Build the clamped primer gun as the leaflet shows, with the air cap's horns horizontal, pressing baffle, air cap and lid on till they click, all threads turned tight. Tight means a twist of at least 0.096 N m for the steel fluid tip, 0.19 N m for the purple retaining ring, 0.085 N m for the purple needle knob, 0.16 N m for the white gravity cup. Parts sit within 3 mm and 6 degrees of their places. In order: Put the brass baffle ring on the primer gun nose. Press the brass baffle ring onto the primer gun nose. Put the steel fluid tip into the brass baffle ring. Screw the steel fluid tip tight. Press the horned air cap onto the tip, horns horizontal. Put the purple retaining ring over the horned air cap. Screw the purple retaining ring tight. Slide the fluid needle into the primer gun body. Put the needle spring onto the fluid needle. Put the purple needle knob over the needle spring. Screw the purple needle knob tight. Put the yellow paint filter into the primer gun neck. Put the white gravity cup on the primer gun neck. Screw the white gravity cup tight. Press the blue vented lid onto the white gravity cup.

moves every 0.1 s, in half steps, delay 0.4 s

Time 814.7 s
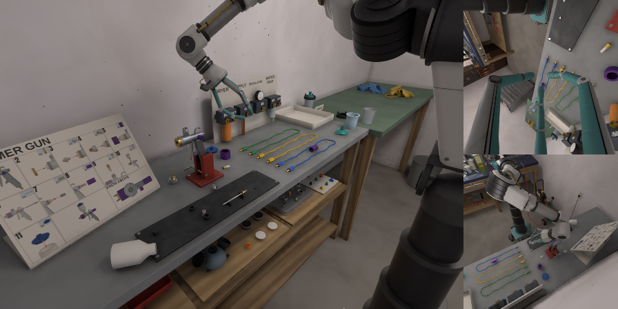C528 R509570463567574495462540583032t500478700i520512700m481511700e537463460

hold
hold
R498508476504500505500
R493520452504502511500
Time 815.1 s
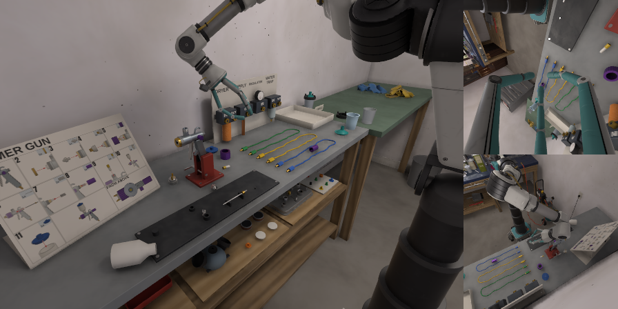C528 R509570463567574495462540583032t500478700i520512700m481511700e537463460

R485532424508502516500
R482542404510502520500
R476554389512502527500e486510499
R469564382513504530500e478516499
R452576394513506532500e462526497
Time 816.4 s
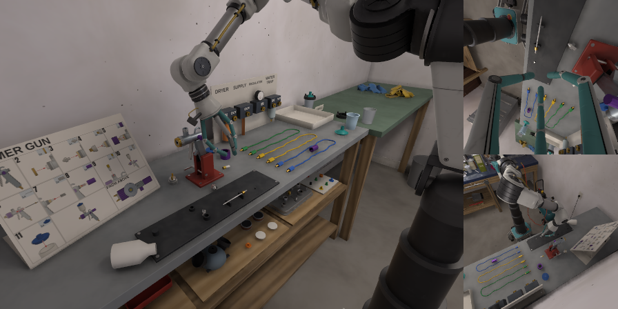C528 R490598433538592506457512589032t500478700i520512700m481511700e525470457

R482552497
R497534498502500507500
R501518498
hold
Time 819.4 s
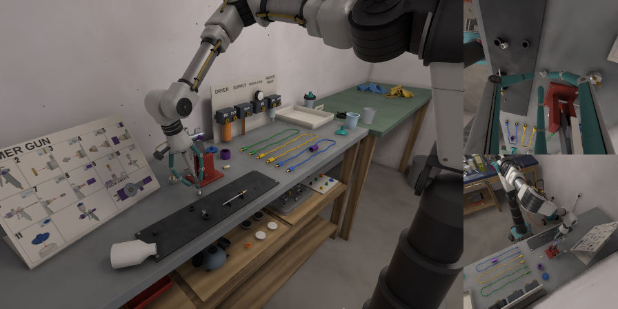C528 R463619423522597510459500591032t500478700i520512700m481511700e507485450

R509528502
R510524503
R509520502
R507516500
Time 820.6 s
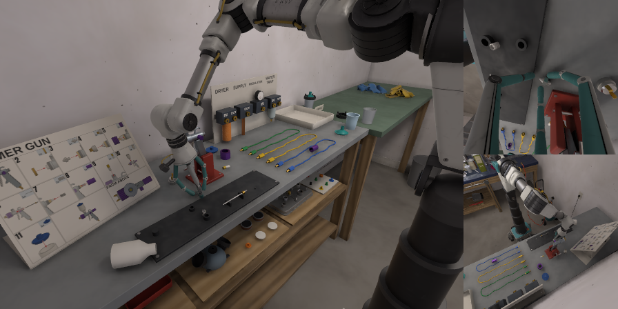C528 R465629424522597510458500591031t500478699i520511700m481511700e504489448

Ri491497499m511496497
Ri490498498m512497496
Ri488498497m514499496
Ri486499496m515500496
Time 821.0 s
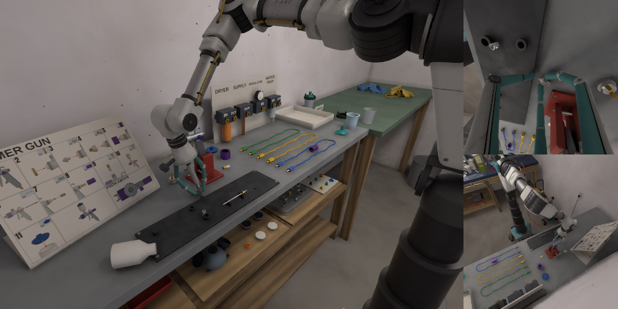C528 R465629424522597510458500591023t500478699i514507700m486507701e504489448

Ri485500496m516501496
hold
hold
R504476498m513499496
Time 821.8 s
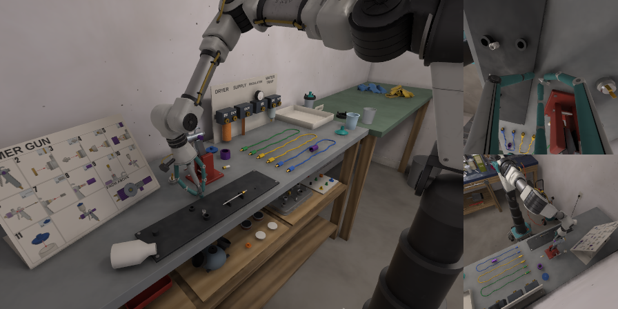C528 R465629424522597510458500591022t500478699i513507701m487507701e504489448

R531358458499568504500i492499498
R504372445498582503500
R466392439497592500500
R424422471495594496500
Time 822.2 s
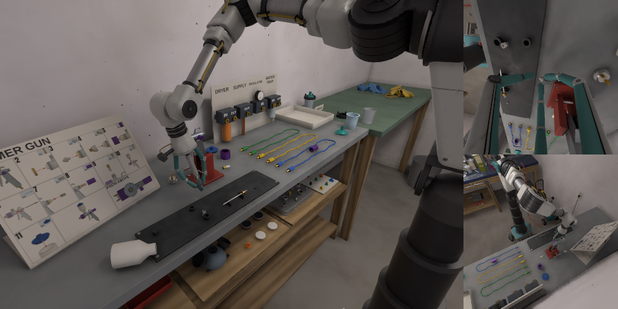C528 R467615422521597507469500595022t500477700i513508701m488508701e513481453

R397442517495592494500
R391456561496584492500e475532494
R401462585498574493500
R417466587498562493500
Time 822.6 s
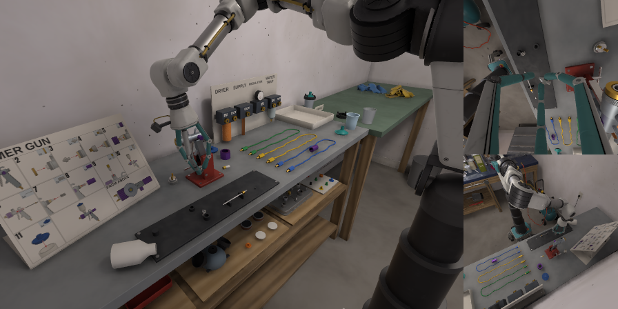C528 R466596413520598497514500599022t500477700i514508701m489508701e519475456

R431470581498552496500
R457478563498538496500
R484484548500524497500
R500490533
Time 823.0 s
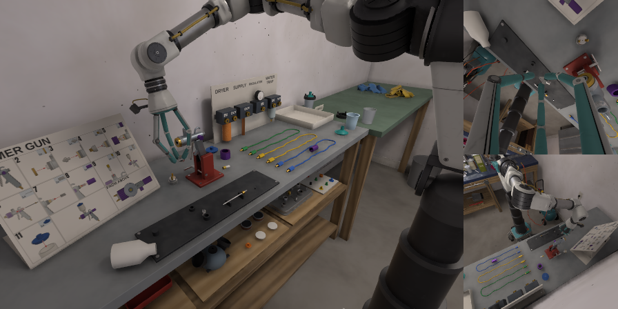C528 R449589421520597485557501582022t500477700i514508701m489508701e516479455

R506492519502506501500
R506494509
hold
hold
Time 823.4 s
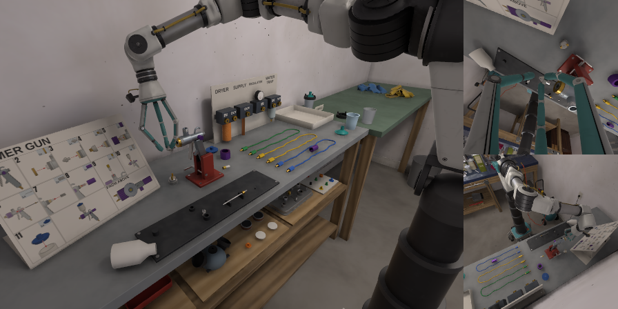C528 R442586431519596480573500569022t500477700i514508701m489508701e515480454

R503498500
hold
hold
hold
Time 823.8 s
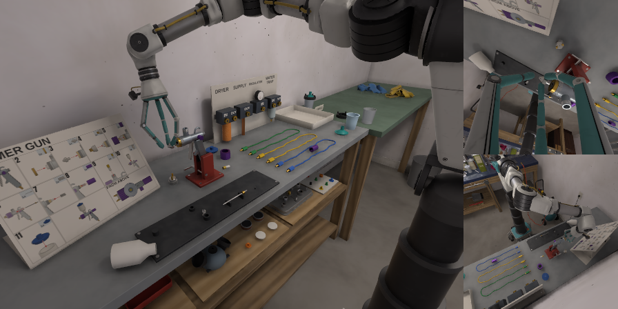C528 R442585433518596480574500567022t500477700i514508701m489508701e516479455

R504494498500502500500
R504492498500504500500
hold
R504494498500504500500
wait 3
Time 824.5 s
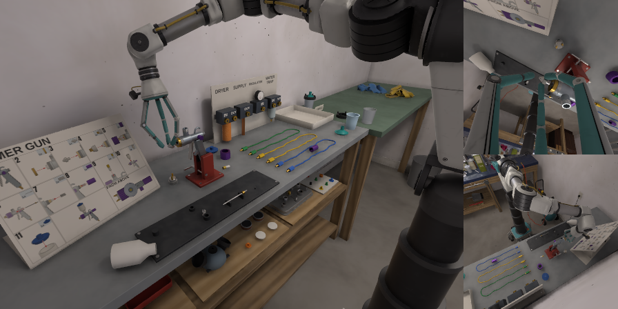C528 R442585433518596480575500566022t500477700i514508701m489508701e516479455

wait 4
R503496500
R504494501
R508494503
R510494503500498500500
R512496504
R512496507
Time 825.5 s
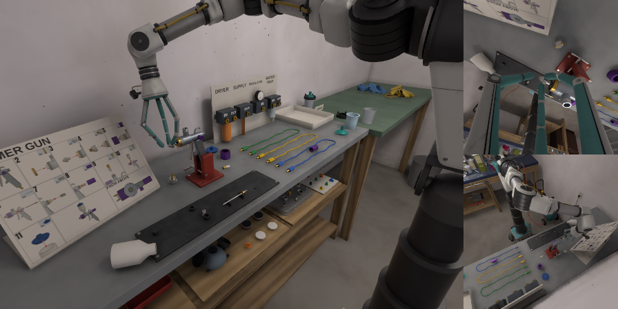C528 R442585433518596479576500566022t500477700i514508701m489508701e516479455

R512496507
R511498506
R509498504
hold
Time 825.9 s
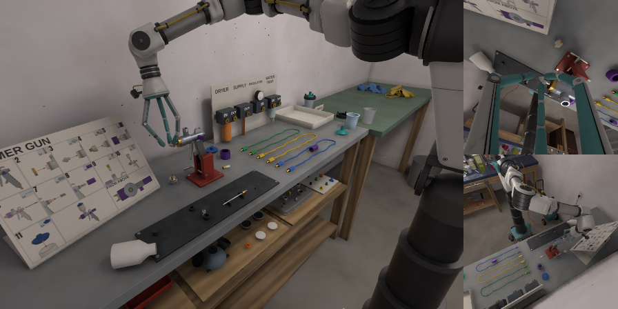C528 R444584434518596480575500566022t500477700i514508701m489508701e517478455

hold
hold
Ri493500498m508499498
Ri498500499m503500499
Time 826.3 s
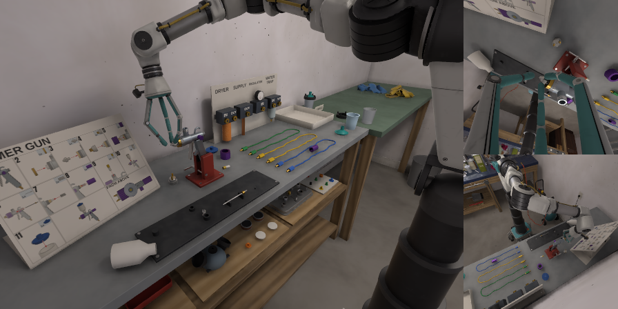C528 R445584435518596480575500566021t500477700i514508701m490508700e518477456

Ri501500500m499500500
Rt500498500i501501500m499501500
Rt500497500i502502500m498501500
Rt500496500i503502500m498502500
Rt500496500i505503500m495504500
Rt500499500i505503499m492504499
Rt500502500
Rt500504500i501501499
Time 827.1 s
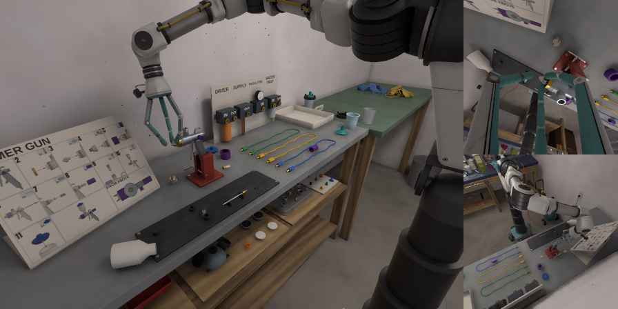C528 R445584435518596480575500566026t500474700i516509701m488508700e518478456

Rt500504500m499500500
Ri499500500
Rt500501500
hold
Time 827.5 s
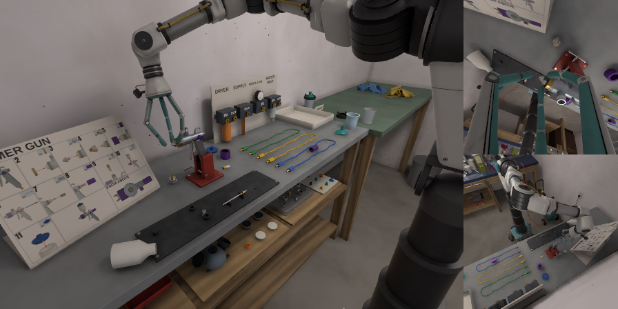C528 R445584435518596480575500566035t500475700i521511700m480512699e518478456

hold
R496470502
R490444503
R488418503
R492408501e502500501
R497412500
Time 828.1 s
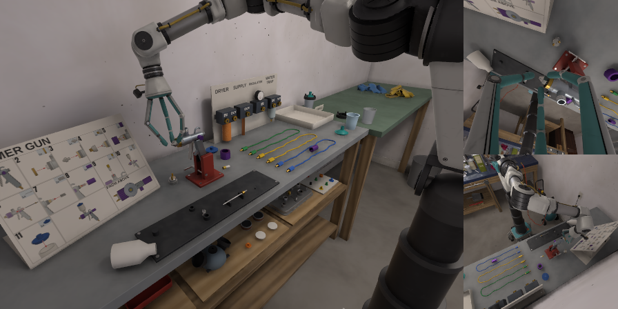C528 R445584435518596480575500566033t500477700i520511700m480512699e518477456

R500424500
R503448500
hold
hold
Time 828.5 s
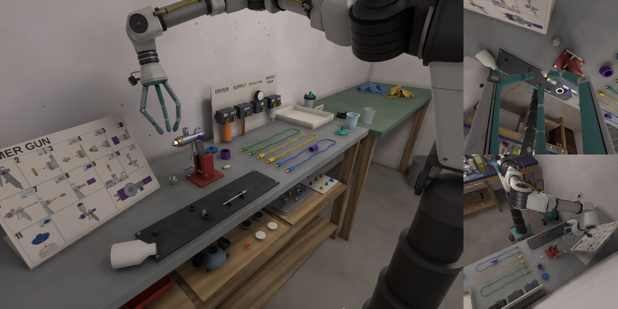C528 R443571436518596480575500566033t500477700i520511700m480512699e520476456

hold
hold
B501499501
B506495507
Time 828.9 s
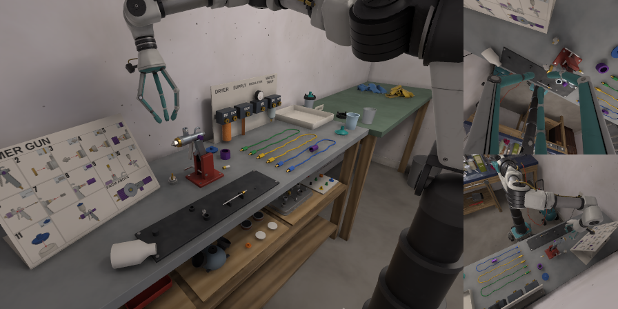C528 R443564436518596480575500566033t500477700i520511700m480512699e521474457

B515487519
B525477532
B535469543
B543463552
B547460557
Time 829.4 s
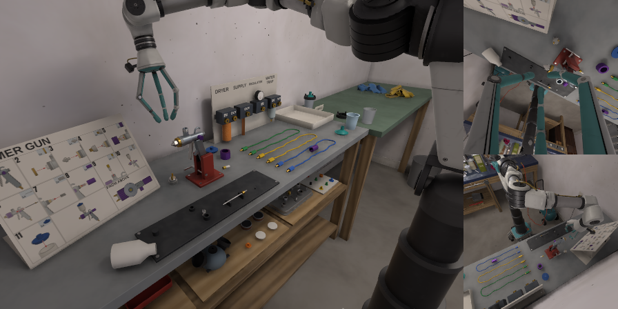C528 R441564434518596480574500567033t500477700i520511700m480512699e515475454

B548460559
B546463557
B542467551
B534473542
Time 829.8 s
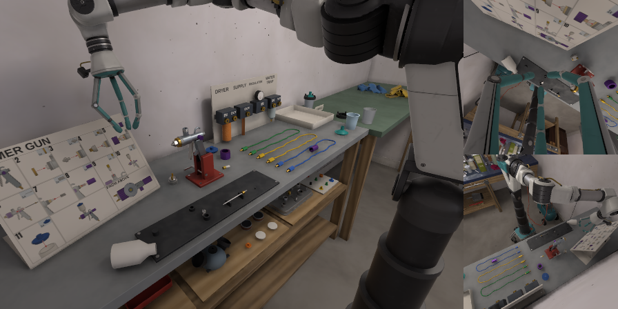C528 R409565408521596482564500576033t500477700i520511700m480512699e477476436

B524480530
B513489517
R512490504
hold
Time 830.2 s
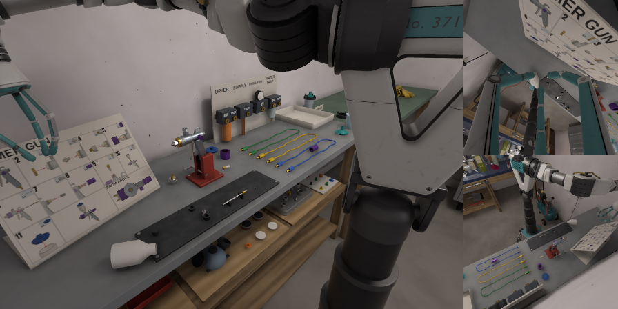C528 R376565371524596486551499586033t500477700i520511700m480512699e444474412

hold
hold
hold
hold
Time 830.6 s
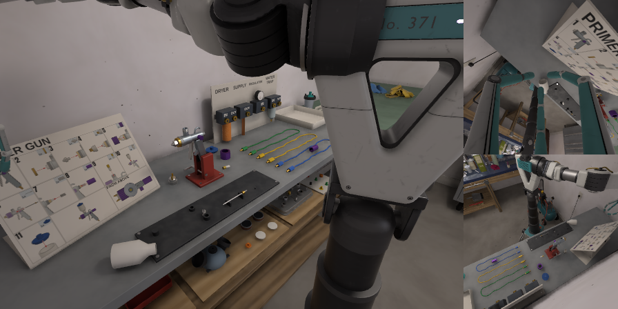C528 R370565360524596487548499588033t500477700i520511700m480512699e438473407

hold
hold
hold
hold
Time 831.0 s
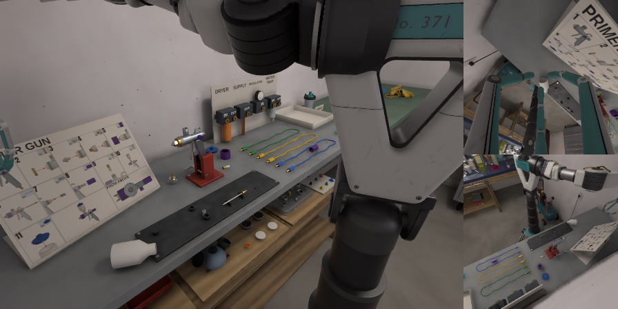C528 R371564360524596487548500588033t500477700i520511700m480512699e437474407

R513500510495480496500
R521504518490458493500
R533510530487432488500
R541514539482414484500
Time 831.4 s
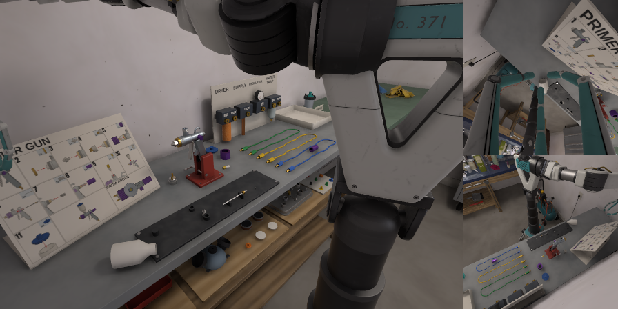C528 R370565360524596487548500588033t500477700i520511700m480512699e437475407

R549518545479398482500
R553518550477388480500
R555518549476382479500
R558518549472380477500
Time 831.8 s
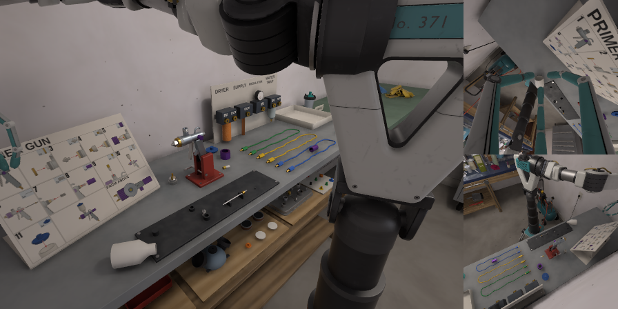C528 R374566364531594489526503597033t500477700i520511700m480512699e436477406

R560520550466382472500e486528492
R560520553461384465500e488530493
R557520553456390459500e481528486
R557520553452394454500e476514475
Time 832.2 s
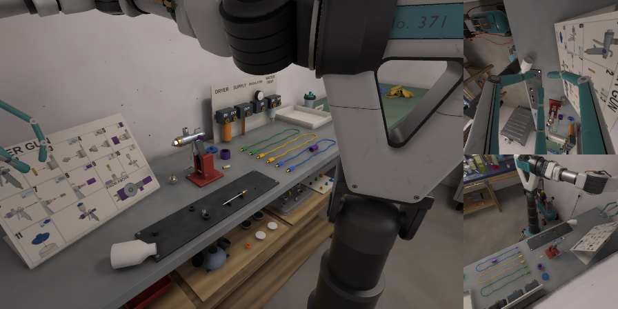C528 R383569372545590501467516593033t500477700i520511700m480512699e435480406

R556522552450396450500e474500465
R559522552449398449500e473492462
R559522552445400446500e478494466
R560522553445402443500
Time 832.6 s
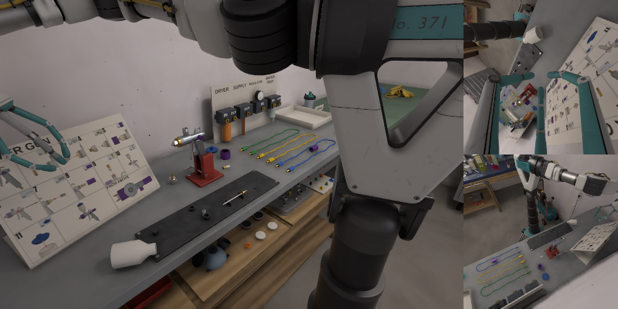C528 R392572382556582515425542551033t500477700i520511700m480512699e434482405

R560522553439408439500e480508473
R560522553435414433500e478518473
R560524553431422428500
R560524553432426424500
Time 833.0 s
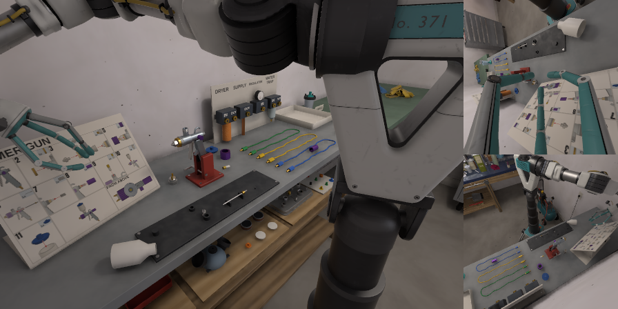C528 R402575391566570528429570491033t500477700i520511700m480512699e431480401

R559524555432428421500
R560524553432430421500
R560524553430434420500
R563522553427440417500
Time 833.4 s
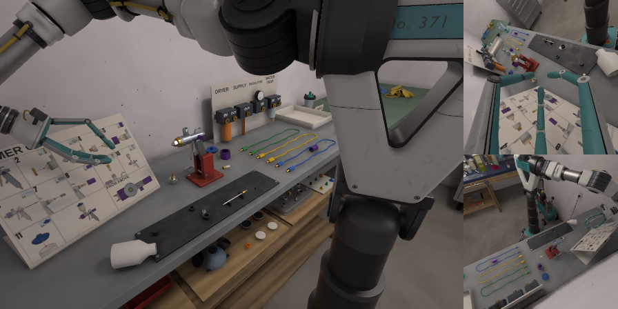C528 R411578401573555539475576440033t500477700i520511700m480512699e429482398

R563522555425450413500
R562524557424458408500
R561526556425466406500
R560526553427468405500
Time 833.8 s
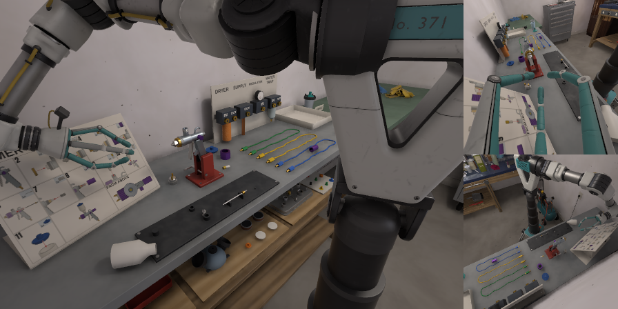C528 R421581410577538551531546417033t500477700i520511700m480512699e426486396

R560522550430472407500
R559520547433474412500
R557518548442478424500
R555514547451480438500
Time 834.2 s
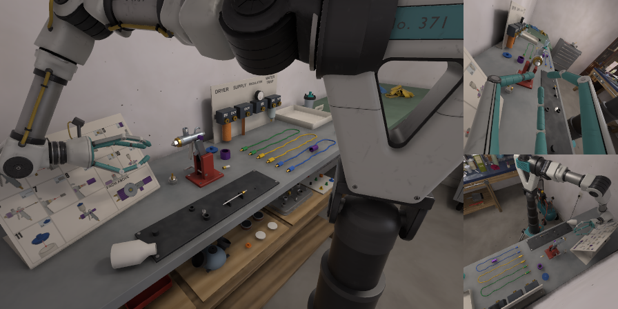C528 R430584420580520557560487421033t500477700i520511700m480512699e423493392

R553508545467488460500
R550502540481492478500
R537498528
hold
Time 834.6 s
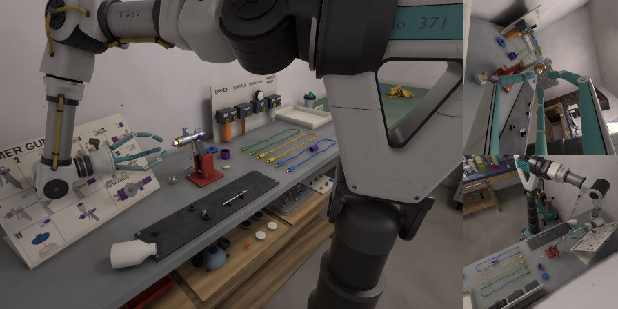C528 R439587428577503564551436443033t500477700i520511700m480512699e421499388

hold
hold
R503498500
hold
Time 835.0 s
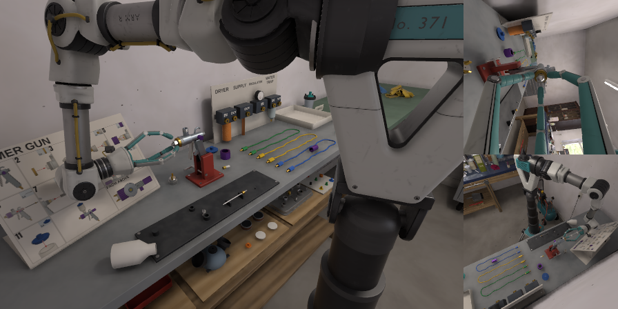C528 R446587435574500567543423453033t500477700i520511700m480512699e421498389

R503498500505500504500t500506500i494497500m504497500
R502498501510500507500t500511500i489494500m509494500
R502498501523500520500t500511500m510494500
R502498501539500535500t500504499i495497498m505498499
R503496500559500555500t500507497i490494495m507496497
R504496501582500574500t500511495i484490492m512492494
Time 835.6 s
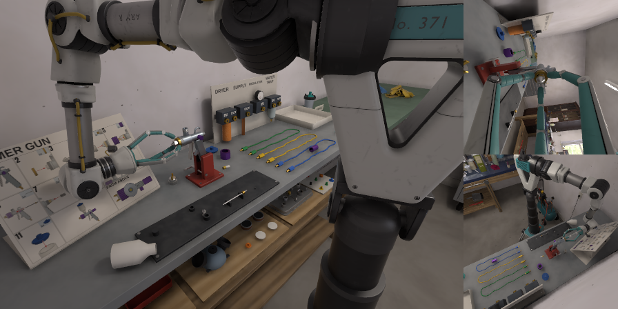C528 R446588435574500568544424452027t500481700i517510700m482510699e421498389

R506496499597500588500i484492494
R506498499606502595500i485493494
R504498498609502597500e498510499
R504498498611502599500
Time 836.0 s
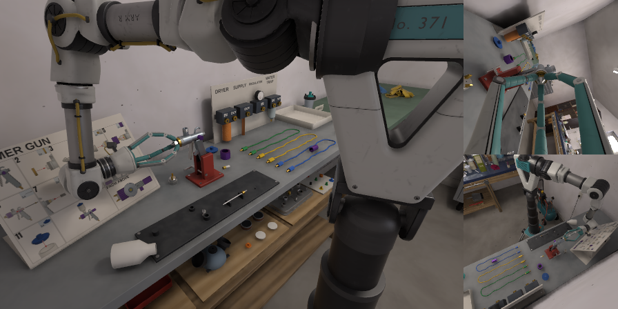C528 R446588435574500568557447437015t500486699i513507699m489507699e421498389

R504498498613500600500t500511496i484493494m512492495
R504498498613500600500t500513495i482492493m514491494
R504498498613500600500t500515495i480491492m516490493
R504498498611500599500t500516494i480490491m518489492
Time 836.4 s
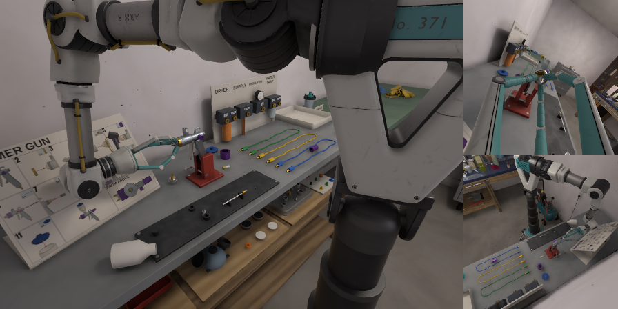C528 R446588436574500567566522428014t500486699i512506699m489506698e421498389

R504498498611500599500
R504498498611500599500
R504498498611500601500
R504498498611500601500
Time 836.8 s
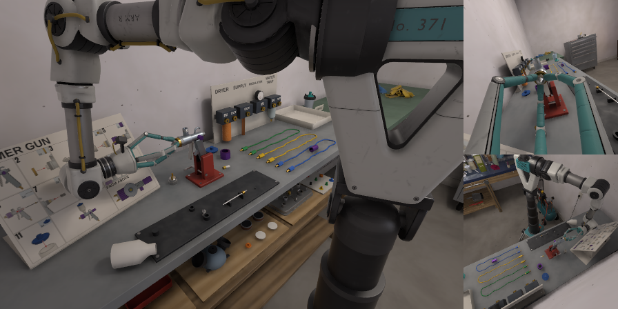C528 R446588436574500567534586463014t500486698i511506699m488506698e421498388

R504496498611500601500
R504498498610502600500
R504498498611502599500e497512500
R504498498611502599500
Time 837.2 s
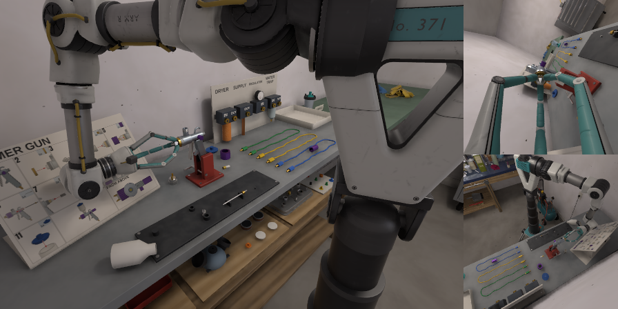C528 R446588436574500567481596522013t500487698i511507698m488506698e421498388

R504498498613500600500
R504498498613500600500t500514495i481488491m519488491
R504498498613500600500
R504498498613500600500
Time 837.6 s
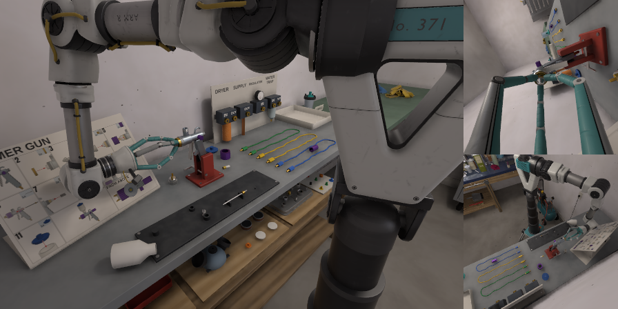C528 R446588436574500567440544567013t500487698i511507699m488507698e421498388

R504498498608500596500
R504498498603500593500
R504498498582500574500
R503498500552500547500i478490492m517486492
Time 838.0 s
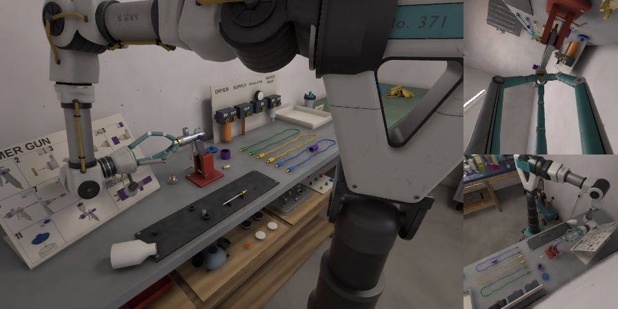C528 R446587436574500567438464569013t500487698i512507699m489507698e421498388

hold
hold
hold
Rt500512496i480492493m514487493
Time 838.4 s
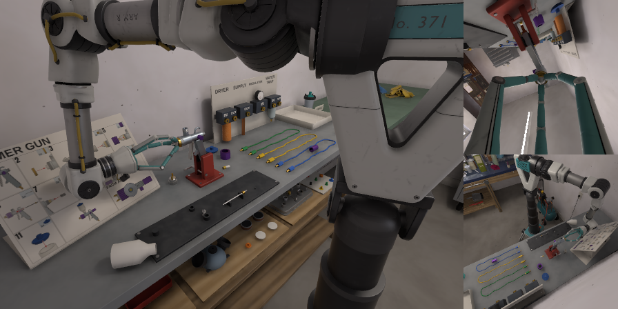C528 R446588436574500567469412535013t500487698i513506698m490508698e421498387

Rt500510497i484494494m512490494
R504498498495500496500t500503499i495498498m504497498
R504498498487500490500t500499500i501500500m500501500
R504498498471500476500t500499500m499501500
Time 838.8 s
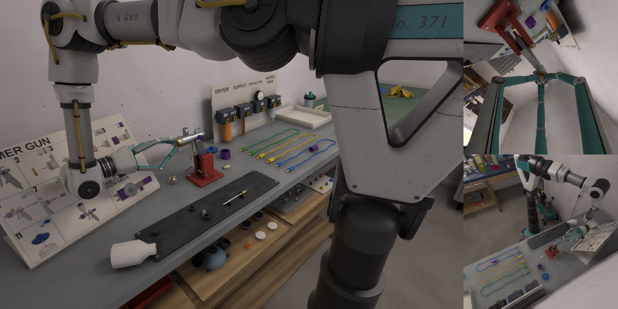C528 R446588436574500567474408529013t500487698i512506699m489507698e421498387

R503498500455500461500t500498500i502500500m499501500
R503498500433500439500t500498500i502500500m498501500
R503498500415500423500t500498500
R503498500402500414500t500499500i502499500
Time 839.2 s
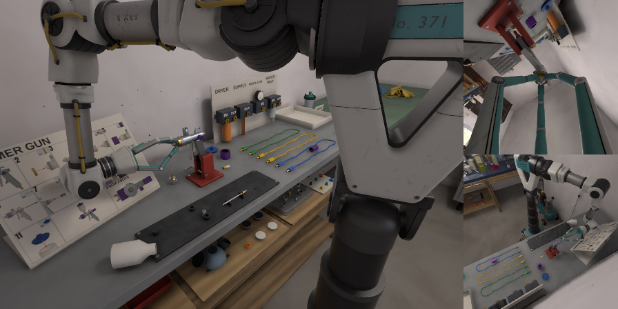C528 R446588436574500567471410532016t500486698i513508699m488508698e421498387

R503496500397500410500i501498500
R503496500396500409500i500499500
R503496500395500406500i501501500
R501498498395500406500t500498500m499500500e500512503
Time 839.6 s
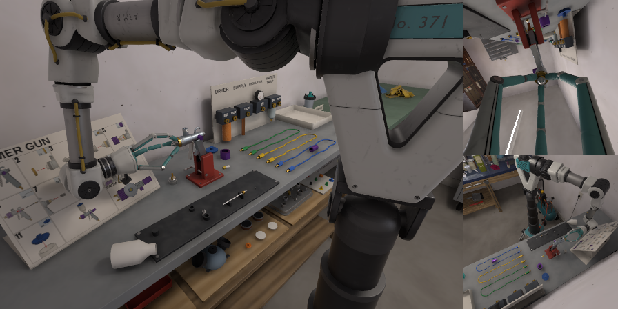C528 R446588436574500567446441560022t500484698i515509699m485509698e421498387

R501498498395500406500t500497501m498501501
R501498498395500406500
R503498500395500406500
R503498500395500406500i501501500m499500500
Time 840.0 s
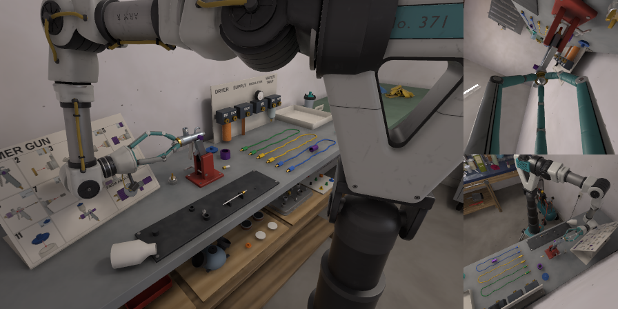C528 R447587436574500567434514573022t500483698i516508699m485509698e421498387

R503498500396500409500
R503498500396500409500t500499500
R503498500394500408500
R503498500395500406500
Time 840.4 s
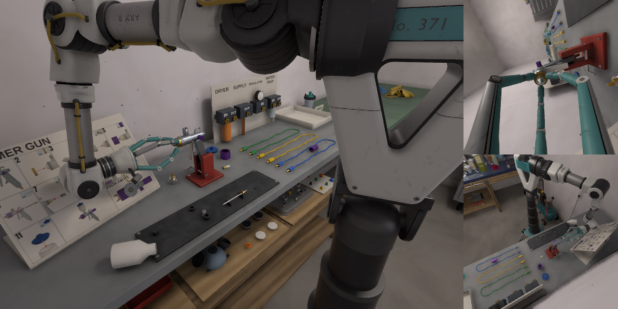C528 R446588435574500567459579545026t500480699i517509699m483510699e421498388

R501498498395500406500
R501498498395500406500
R501496498394500408500
R503496500394500408500
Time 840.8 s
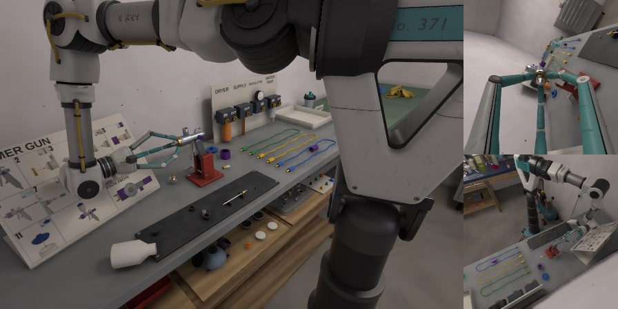C528 R446588436574500567508599491028t500480699i518510699m483510699e421498388

R503496500394498408500e499508504
R503498500395498406500
R503498500395498406500
R503498500397500407500
